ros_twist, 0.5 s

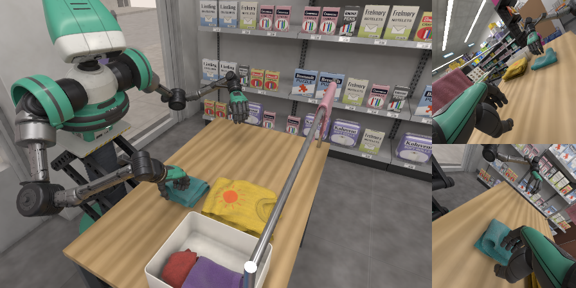R 493 -123 59, 1 4 -100, 2 100 4, 38, tips 15 20 125, 21 73 125, 4 74 126, -12 74 121, -27 76 109. L 527 335 117, 24 -34 -91, -52 74 -42, 33, tips 15 -23 125, 21 -71 125, 4 -71 125, -13 -72 122, -28 -73 110. Base. Camera 931 -619 666, -39 74 -55, 89 46 -2

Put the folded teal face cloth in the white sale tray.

right_twist: {linear: {x: 0.001, y: 0.060, z: 0.023}, angular: {x: -0.16, y: 0.00, z: 0.01}}
right_gripper: {position: 0.040}
right_thumb: {thumb_x: 0.000, thumb_y: 0.000, thumb_z: 0.000}
right_index: {index_x: 0.000, index_y: 0.002, index_z: 0.000}
right_middle: {middle_x: 0.000, middle_y: 0.000, middle_z: 0.000}
right_ring: {ring_x: 0.000, ring_y: 0.002, ring_z: 0.000}
right_little: {little_x: 0.000, little_y: 0.000, little_z: 0.000}
left_twist: {linear: {x: 0.000, y: 0.000, z: 0.000}, angular: {x: 0.00, y: 0.00, z: 0.00}}
left_gripper: {position: 0.033}
left_thumb: {thumb_x: 0.000, thumb_y: 0.000, thumb_z: 0.000}
left_index: {index_x: 0.000, index_y: 0.000, index_z: 0.000}
left_middle: {middle_x: 0.000, middle_y: 0.000, middle_z: 0.000}
left_ring: {ring_x: 0.000, ring_y: 0.000, ring_z: 0.000}
left_little: {little_x: 0.000, little_y: 0.000, little_z: 0.000}
cmd_vel: {linear: {x: 0.000, y: 0.000}, angular: {z: 0.000}}
